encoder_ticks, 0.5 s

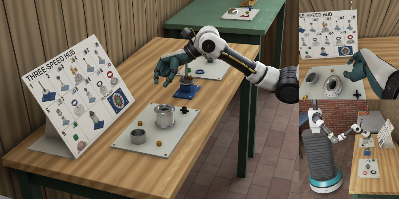R joints 34 17 93 21 -73 49, 647 -299 134, 35 51 -79, 82 -57 -1, 14, tips 15 27 124, 15 67 125, 7 44 74, -10 40 66, -21 39 60. Torso joints 307. Base. Camera 428 1012 735, 18 -88 -45, -98 -17 -6
2439,2246,3109,2287,1219,2610,14,15,27,124,15,67,125,7,44,74,-10,40,66,-21,39,60,307,0,0,2048

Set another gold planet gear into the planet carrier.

2586,2213,2785,2475,1301,2257,13,15,27,124,15,67,125,6,43,74,-10,40,65,-21,39,60,307,0,0,2048
